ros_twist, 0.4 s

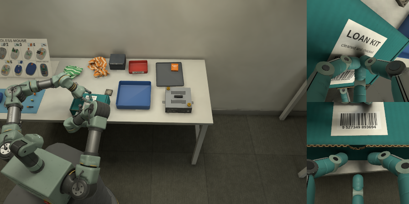R 486 124 51, 67 22 -70, -6 -93 -36, 36, tips 0 -26 147, 23 13 147, -22 13 146. L 583 150 92, 18 -47 -86, 96 -12 26, 0, tips 0 10 146, 5 -1 144, -9 -1 146. Base. Camera -149 -671 1413, 54 26 -80, 41 -91 -1

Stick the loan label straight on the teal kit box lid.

right_twist: {linear: {x: 0.000, y: 0.000, z: 0.000}, angular: {x: 0.00, y: 0.00, z: 0.00}}
right_gripper: {position: 0.036}
right_thumb: {thumb_x: 0.000, thumb_y: 0.000, thumb_z: 0.000}
right_index: {index_x: 0.000, index_y: 0.000, index_z: 0.000}
right_middle: {middle_x: 0.000, middle_y: 0.000, middle_z: 0.000}
left_twist: {linear: {x: -0.081, y: -0.028, z: -0.001}, angular: {x: 0.00, y: 0.00, z: 0.00}}
left_gripper: {position: 0.000}
left_thumb: {thumb_x: 0.000, thumb_y: 0.000, thumb_z: 0.000}
left_index: {index_x: 0.000, index_y: 0.000, index_z: 0.000}
left_middle: {middle_x: 0.002, middle_y: -0.001, middle_z: -0.001}
cmd_vel: {linear: {x: 0.000, y: 0.000}, angular: {z: 0.000}}
